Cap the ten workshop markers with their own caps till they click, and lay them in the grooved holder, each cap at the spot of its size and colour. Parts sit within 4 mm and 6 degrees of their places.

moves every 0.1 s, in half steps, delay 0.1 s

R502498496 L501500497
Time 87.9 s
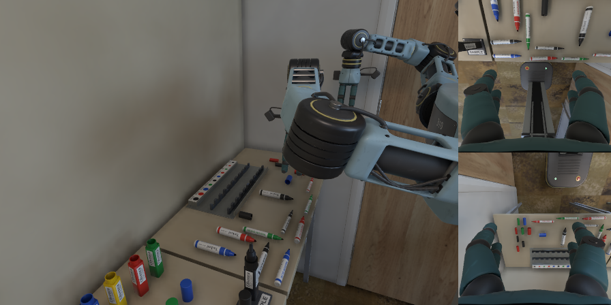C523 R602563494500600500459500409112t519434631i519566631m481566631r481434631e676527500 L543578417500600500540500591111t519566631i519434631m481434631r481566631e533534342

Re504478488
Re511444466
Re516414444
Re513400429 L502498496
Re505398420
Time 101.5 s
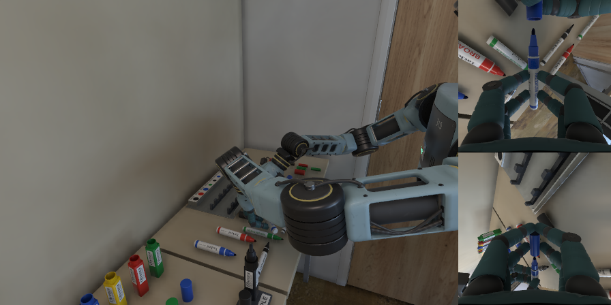C523 R515624443437574478570567524000t519494630i519507630m481515631r481485631e619595486 L523624414543589514584455529007t519510629i519486630m481487630r481510630e533564337

L502500499
hold
hold
R503498498 L500498500500502500500
R502498496 L499498503
R505498489 L497498509
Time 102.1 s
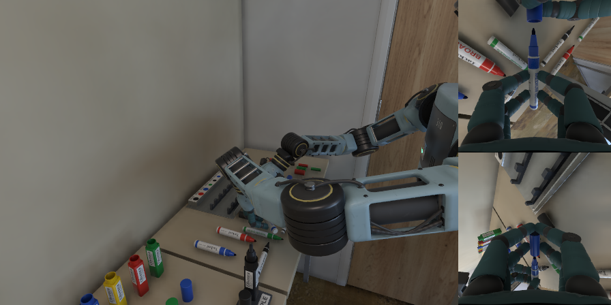C523 R515624443437574478570567524000t519494630i519507630m481515631r481485631e619595486 L523624414542589515584455530007t519510629i519486630m481487630r481510630e533564337

R506498484 L495498515500502500500
R508500480497496499500 L495498518
R507500478492492498500 L496498519
R505500482489488498500 L497498517
R505500485488488496500 L497500517
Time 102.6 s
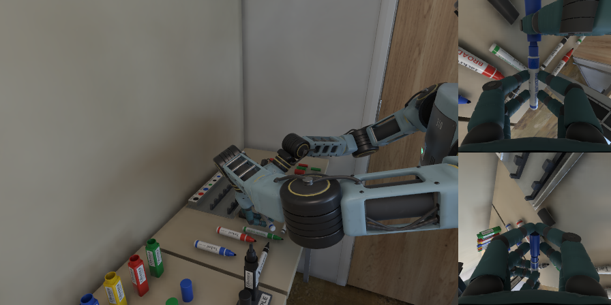C523 R516624440437574476570567525000t519494630i519507630m481515631r481485631e619596485 L522624417543589514585455529007t519510629i519486630m481487630r481510630e533564342

R506500484 L497500517
R507500481 L495500518
R508500480 L497498517
R509498477t500505498i500492497m500491497r500509497 L495496515t500465473m500550444
Rt499508497i500488495m500487495r500513495 L497496514t500464470i500550447m500550446
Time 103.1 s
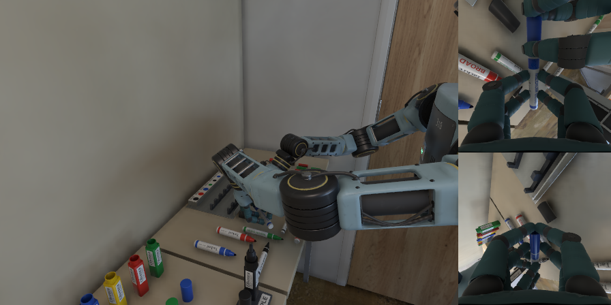C523 R516625438440574470570567525000t519494630i519507630m481515631r481485631e619596485 L521624420543589513585455529007t518510629i519487630m481487630r481510630e533564346

R507498478
R505498485 L502496506
R503498491i500487494 L503496498
R502498499 L506496491
R499498506 L507498486
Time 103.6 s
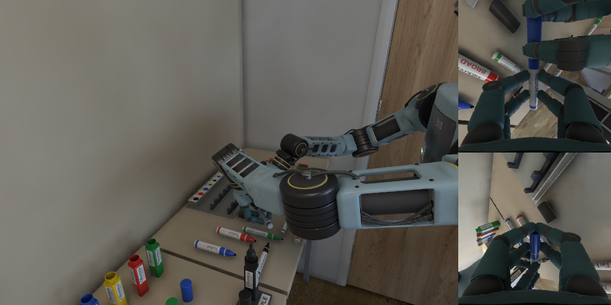C523 R516625438440574470570567525000t519495630i519507631m481515631r481486631e619596485 L521624420543589513585455529007t518510629i519487630m481486630r481510630e533564345

R498500508 L507498488
Rt500506498i500490496m500489496r500511496
Rt500507497i500488495m500488495r500512495
hold
R501498504i500488494
